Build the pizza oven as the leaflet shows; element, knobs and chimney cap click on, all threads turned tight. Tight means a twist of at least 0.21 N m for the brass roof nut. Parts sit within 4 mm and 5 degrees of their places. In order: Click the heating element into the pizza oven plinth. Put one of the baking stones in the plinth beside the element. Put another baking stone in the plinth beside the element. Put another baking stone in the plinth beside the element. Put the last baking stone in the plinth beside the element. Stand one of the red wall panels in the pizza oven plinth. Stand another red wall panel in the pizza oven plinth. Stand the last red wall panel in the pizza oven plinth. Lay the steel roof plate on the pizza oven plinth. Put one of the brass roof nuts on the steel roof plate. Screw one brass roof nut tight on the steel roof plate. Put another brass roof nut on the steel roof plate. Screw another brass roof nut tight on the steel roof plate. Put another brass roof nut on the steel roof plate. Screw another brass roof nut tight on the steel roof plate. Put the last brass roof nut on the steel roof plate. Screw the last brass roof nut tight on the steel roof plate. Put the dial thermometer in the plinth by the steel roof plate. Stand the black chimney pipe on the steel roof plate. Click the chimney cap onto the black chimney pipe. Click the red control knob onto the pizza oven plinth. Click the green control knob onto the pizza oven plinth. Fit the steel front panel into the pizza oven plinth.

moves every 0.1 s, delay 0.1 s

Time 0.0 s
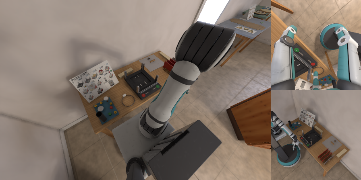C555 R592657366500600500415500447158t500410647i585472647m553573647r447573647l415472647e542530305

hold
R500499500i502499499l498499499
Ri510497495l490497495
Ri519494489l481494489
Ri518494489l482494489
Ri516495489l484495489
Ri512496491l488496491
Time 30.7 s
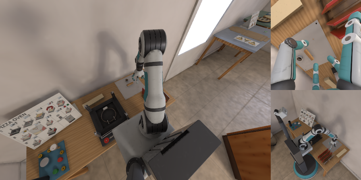C555 R512684413499600500420499440076t500454647i612464630m527537647r473537647l388464630e518547340

R537507549501503500500
R536507549500503500500
R534507550500503499500
R532508549501502499500
R527514542501502500500
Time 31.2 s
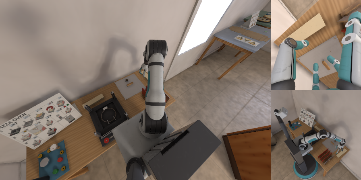C555 R531688440500600499417499445076t500454647i612464630m527537647r473537647l388464630e527565355

R520520532501502500500
R511523519
R504520508
R501511501
R500503499
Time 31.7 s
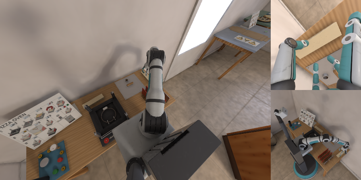C556 R539699452500600499416499446076t500454647i612464630m527537647r473537647l388464630e531584364

hold
hold
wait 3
R499499498
R498499497
hold
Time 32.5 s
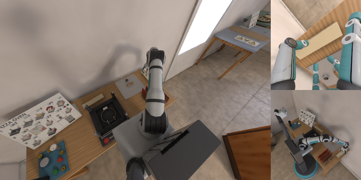C556 R539699452500600500416500446076t500454647i612464630m527537647r473537647l388464630e531584365

hold
hold
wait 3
R501503499
R501510500501501500500
R501520500501502500500
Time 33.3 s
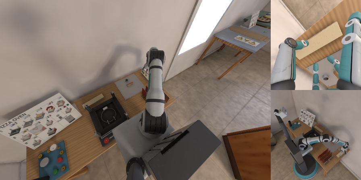C555 R539701452500600500416500446076t500454647i612464630m527537647r473537647l388464630e531584365

R501527500500503500500
R501528499
R500524499t500502500i501499499m498498500r501499500
R500516499t500506500m496496500r503496500
R500510499t500509500m494493500r505493500
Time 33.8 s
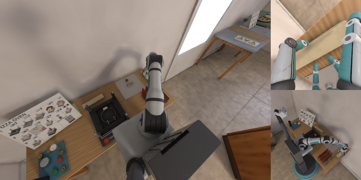C556 R539714452500600499414499449074t500455647i612464630m527536647r473537647l388464630e532594368

R500505499t500505500m497496500r504495500
Rt500505500m497495500r503496500
Rt500502500m499499500r500499500
Rt500515495i498501501m492489496r507490496l501500500
R500498498t500528486i496502504m485479489r514480490l503501503
R500492499t500534481i494502505m482474485r518475486l506502505
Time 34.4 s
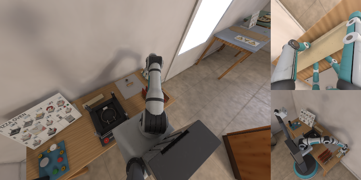C556 R539717452500600500414500449059t500463647i611464631m521531647r478531646l390464632e532596368

R499483498t500531483i494502505m485475486r516476487l506502505
R495470495501501500500t500531484i494502505l506502505
R488461488501503500500i494502505m485474486r515475487l506502504
R477459478500505499500t500531483i494502504l504501503
R467463467500508499500i494502504m485473486r515474486
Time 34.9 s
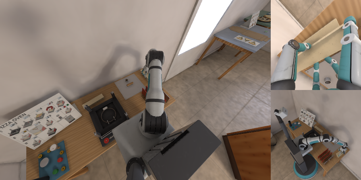C556 R536704448500600501412500452057t500464646i605466636m520531646r480531646l398467638e530585365

R462464461500510499500i494502504r515474487
R462464460500511500500
R464468460500512500500i494502504r514474487
R465473460499512499500
R463480457499514499500t500531484i494502504m486473487l503501502
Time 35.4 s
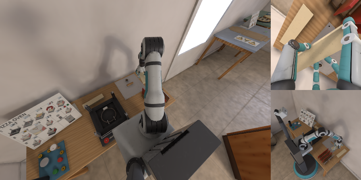C555 R516687429501600501405502470057t500464646i603466637m520531646r479531646l398466638e521560352

R461487453500516499500
R460490450500517499500
R461489449499518500500
R462489448499518500500i494502504m487473486r513474487l504502503
R463490447500519499500
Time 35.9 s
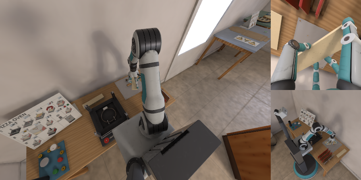C555 R496680403503600501400503501057t500464646i602466638m520531646r479530646l397466638e511545336

R465490446499519499500t500530485m488473487
R466489446499519499500
R467489446499519499500
R468489445499520500500i494503504m488474487r512475488
R469490444499519500500m489474487
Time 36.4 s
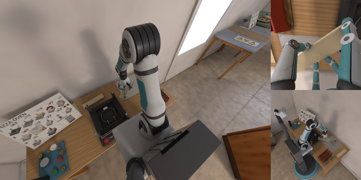C555 R476676374506600499407506536057t500464646i602466638m520530646r479530646l398466638e505536319

R470490444499518500500t500530485
R471490443498518500500i494503504
R473489443498518500500
R474489442498517500500
R475489442498516500500
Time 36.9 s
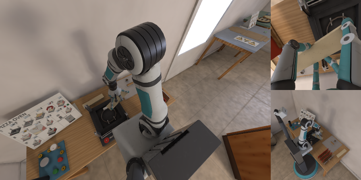C555 R460671344506600496424507565057t500464646i601466638m520530646r479530646l398466638e504530303

R477490441498514500500
R478491442498513500500m490474488r511475489
R481499447499511500500
R485511455499509500500
R490529470498505500500
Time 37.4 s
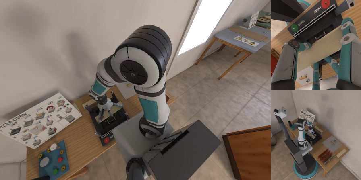C555 R449669314506600494442508581057t500464646i601466638m520530646r479530646l398466638e505528292

R494544485498502501500
R497552495499501501500
R499552500
R501541501t500529486m491474488r510475489
R501527501
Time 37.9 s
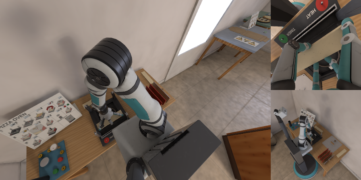C555 R446694308506600492445509583057t500464646i601466638m520530646r479530646l398466638e484536297

R501513500
hold
R501499500
Rt500529486i494503504m492474489r509476490
hold
hold
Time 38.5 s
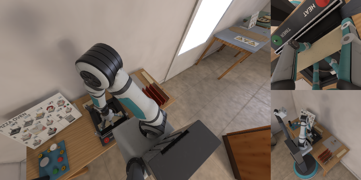C555 R446699308505600492445509583057t500463646i601466639m521530646r479530646l398466638e477541300

hold
R502498500
R503498500t500528486i494503504m492475489r508477490
hold
hold
Rt500529486r508476490
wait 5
R502503500
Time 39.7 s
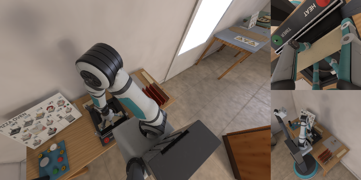C555 R447699308505600492445509583057t500463646i601466639m521530646r479530646l398466638e477541300

R502507499500499500500
R501512499
R501514499
R501512499
R501508499t500528486m493475489r507476490
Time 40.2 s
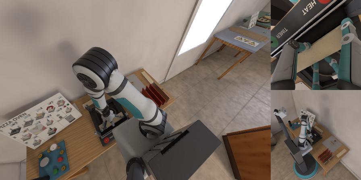C555 R447705308505600492444509583057t500463646i601466639m521530646r479530646l398466638e472545302

R501504500
R501501500
hold
Rt500530485m493474489l503502502
hold
hold
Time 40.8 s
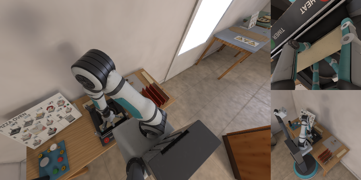C555 R446707308505600492444509583057t500463646i601466639m521529646r479529646l398466638e470547303

Rt500516494i497502502m495487496r505488496l502501501
Rt500499500i500500501m500499500r500499500l501500501
Rm501500500r499500500l499500500
Rm501501500r499501500
Rt500501500i499500500l501500500
Rt500500499m501501500r499501500
Rt500497499m503504500r497504500
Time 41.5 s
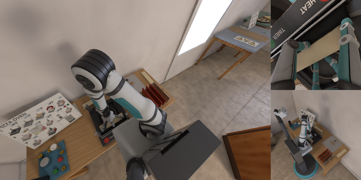C555 R447707308505600492444509583061t500460647i600466639m522531646r478531646l398466639e470547303

Rt500497499l497499498
Ri502500499
Ri504500498r499501500l492498494
R503499498i508499495l492499494
R505499495i508498493m501500500l492499494
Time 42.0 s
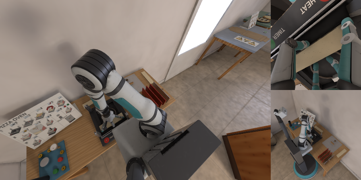C555 R447707308505600492444509583070t500457646i602466638m524535647r475534646l398466639e470547303

Ri507498494l493498494
R502499498m501500500r499500500l493498494
R501497500i503499497l496499497
R501495501l496499496
R501491501
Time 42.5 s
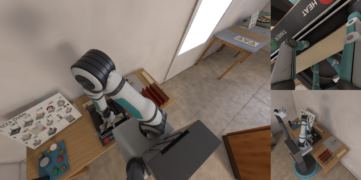C555 R447707306505600492444509583071t500457646i611463631m525536647r475536646l390464632e470546302

R501487500
R501475500i501500500
R501462500
R501449500i501500500l499500499
R501442500t500498500m501501500r500501500
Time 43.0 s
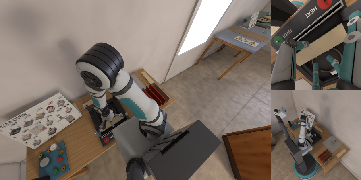C555 R447696307505600492444509583071t500457646i612463629m526535647r474535646l388464630e480539299

R504444504500499500500m501502500r499502500
R508451511500498500500i501500499
R515467524500495500500m501501500
R523484536500492500500
R529497545500490500500
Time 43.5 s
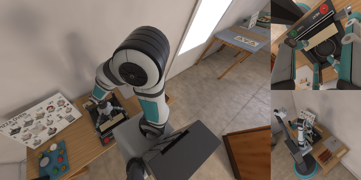C555 R450670312504600493441508581075t500455646i611464630m527537647r473537646l387464629e505528291

R532505551500488500500
R534508554501486500500
R535509554502484500500
R535509554502484500500
R535509554502483500500
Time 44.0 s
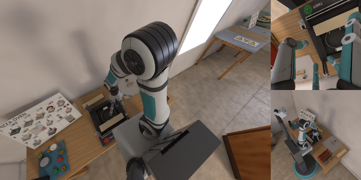C555 R467672338505600494424507565075t500455646i611464630m527537647r473537646l387464629e508528298

R535509554501482500500
R535509554501482500500
R535510554502482501500
R535509554502481501500
R535509554501481501500
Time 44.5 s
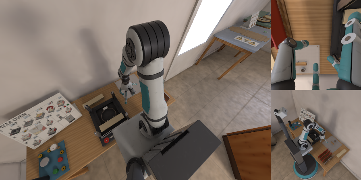C555 R485676367505600497407505537075t500455646i611464630m527537647r473537646l387464629e509532313

R535509554501481500500
R535510554502481500500
R535509554502481501500
R535509554501481501500
R535509553501481501500
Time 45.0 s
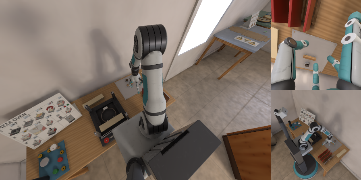C555 R503681395503600499400503503075t500455646i611464630m527537647r473537646l387464629e514541331

R534510553501482501500
R534509553501483501500
R534509553500484500500
R534509552500485500500
R533511552501486501500
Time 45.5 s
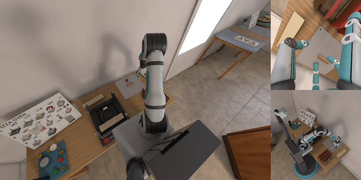C555 R521686424501600499404501471075t500455646i611464630m527537647r473537646l387464629e522555348

R532514551501488501500
R529519545501490500500
R524524537501492500500
R516524524501495500500
R507523511
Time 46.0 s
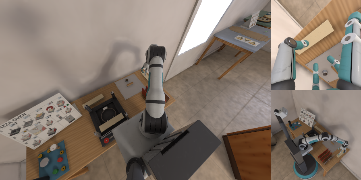C556 R538695449500600499413500451075t500455646i611464630m527537647r473537646l387464629e530579363

R501515503
R500507499501500500500
hold
hold
hold
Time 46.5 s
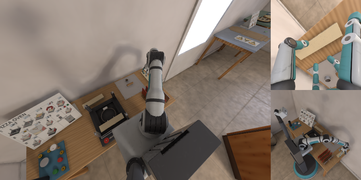C556 R540702452500600500414500449075t500455646i611464630m527537647r473537646l387464629e532587366

hold
hold
R498498498
hold
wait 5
R499504498
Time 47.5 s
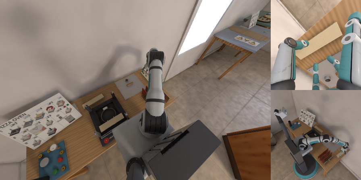C556 R539702452500600500414500449075t500455646i611464630m527537647r473537646l387464629e531586365

R499511498
R500521498500501500500
R500528499500502500500
R500528499
R500524499t500501500m499499500r501499500
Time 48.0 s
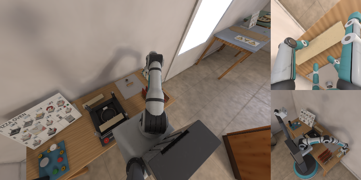C556 R539712452500600499413500451075t500455646i611464630m527537647r473537646l387464629e531592367

R500517499t500504500m497496500r503496500
R500511498t500508500m495493500r505493500
R500504499t500510500m496495500r506492500
R500501499t500508498i500500499m495493498r505494498l502500502
Rt500519492i498501502m490486493r510486494l503501503
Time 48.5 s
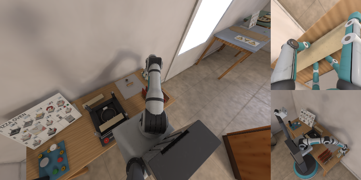C556 R539720452500600500413500451062t500461647i611464630m523532647r478531647l387464629e532599369

Rt500530484i495501504m483476487r516477487l506502505
R499497498t500533482i494502505m483475486r517475486l506502505
R500491499t500534482i494502505m483474486r517474486l506502505
R499483499i494502505l506502505
R496471494501501500500i495502504m484474486r516473486l506502504
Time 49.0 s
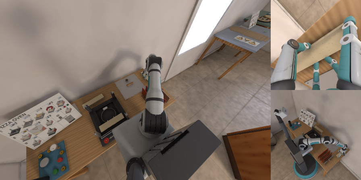C556 R539718452500600500413500451056t500464645i604466637m520530645r480530645l395466635e532598368

R491459486501503499500l506502504
R483451477501505499500r515473486l506502504
R477450470500506499500m485473486l506502504
R475451467500507499500
R474454466500509499500r515473485l506502504
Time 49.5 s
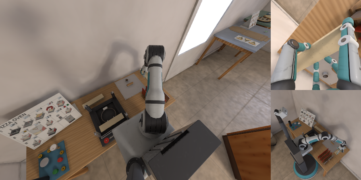C556 R531696442501600501409502458056t500463645i603467638m520530645r480530646l398467638e528575361

R472467462500511499500
R469481458500512499500
R465492453499514498500
R462496450500516498500
R461498448500517498500m486473486r514472486l506502504
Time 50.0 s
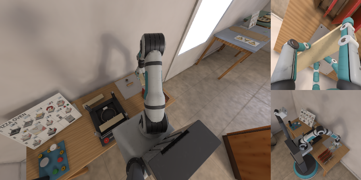C555 R515685420505600501402505480056t500463645i603467638m520530645r480530646l399467638e519553346

R461498448500518498500
R461499448499519497500
R461499448499520497500
R461499449499520498500
R462499449499520498500m486472486r513472485l506502504
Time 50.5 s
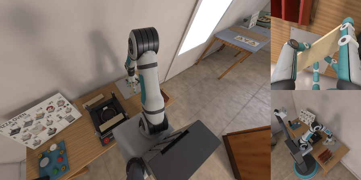C555 R493685392510600499402510515056t500463645i603467638m520530645r480530646l399467639e508543333

R462499449499520498500
R462499449499520498500
R462499449498520498500
R462498449498519498500
R462499449498518499500
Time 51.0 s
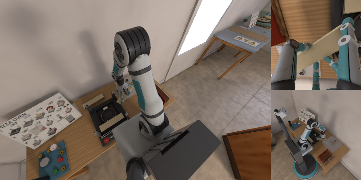C555 R473685365513599494414515549056t500463645i603467638m520529646r480529646l399467639e498539322

R461500449498518499500t500534481m488472486r513471485
R461501449497517499500
R462503449497516499500
R463505450498515499500
R463508452498514500500
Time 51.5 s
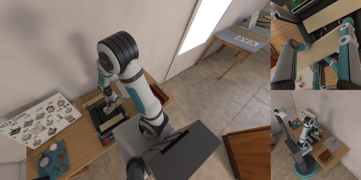C555 R452686338514598487434519573056t500463645i603466638m520529646r480529646l399467639e488539313

R468514458498511500500
R475520467498508500500
R485522480498505501500m488472486r512471485l506503504
R493520491
R498512498
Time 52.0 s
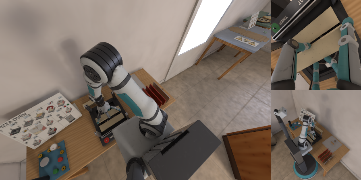C555 R439696320512598483446521582056t500463645i603466638m520529646r480529646l399467639e476545308

R500504500
hold
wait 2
Rt500535481m489472487r511471485
R502499501
hold
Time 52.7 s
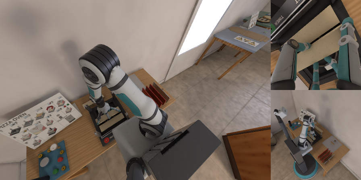C555 R438699320512598483446521582056t500463645i603466638m520529646r479529646l399467639e473547309

R502498501
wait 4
Rt500535480m490472486r510471485
hold
hold
R501507500
R501515500
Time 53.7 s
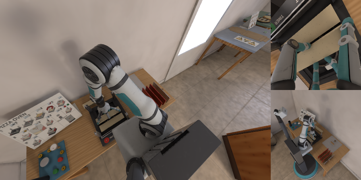C555 R438699321512598483446521582056t500463645i603466638m521529646r479529646l399467639e473547310

R501517499
R501514499501499501500
R502508500
R502502500500500500500t500535481m491472487r509470485
hold
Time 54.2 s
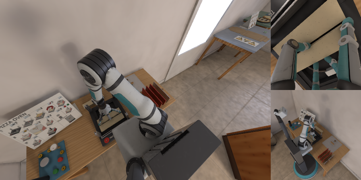C555 R438707321511598484445520581056t500463645i603466638m521529646r479529646l399467639e468552312

hold
Rt500519492i499501501m494486495r507486494l503501502
Rt500501500i501500500m499500500r501500500l499500500
Rt500499500m500501500r500501500l500501500
Rm501501500r499501500l500501500
Rt500501499
Rt500499500i502499498m502502500r498502500l498499498
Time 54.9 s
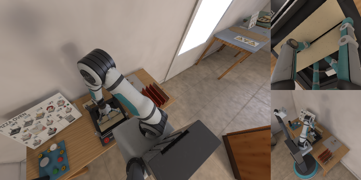C555 R438707321511598483446520581060t500460646i602467638m521530646r479530646l399467639e468552312

Rt500496500i506498495m504504500r496504500l493498495
Rt500497501i505499496m504504501r497504501l491497493
R502499499t500497501r497503501l491497493
R504499496i509497493l494498495
R505499494r499501500
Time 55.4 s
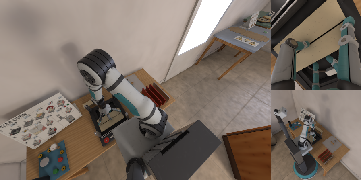C555 R438707321511598483446520581068t500457646i604466637m525534646r475534646l391465633e468552312

R504499495m500501500
Ri504499496l499500499
R501497500
R500495502
R500490502l498499498
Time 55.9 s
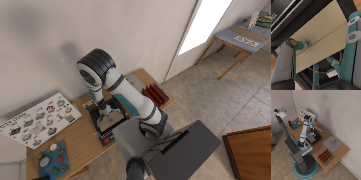C555 R439707319511598483446520581071t500457647i612464630m525535647r474535647l388464630e468551311

R501485501
R503475501
R506466503501502501500t500502500m499498500r501499500l499500499
R516467511502507502500t500506500m497495500r503496500
R527473520504512502500t500509500m495493500r505493500
